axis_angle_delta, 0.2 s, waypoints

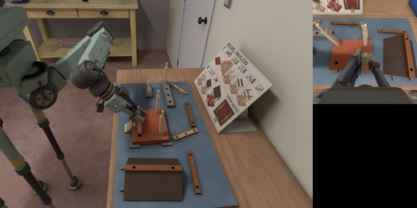R 626 -143 158, 65 1 -76, 1 -100 0, 15. Base. Camera 614 -676 670, 11 76 -65, 99 -11 3

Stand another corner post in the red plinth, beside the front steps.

position: 0.0 0.0 -0.1; rotation: -0.83 0.17 -0.53 0.2; gripper: 0.0
base: 0.0 0.0 0.0
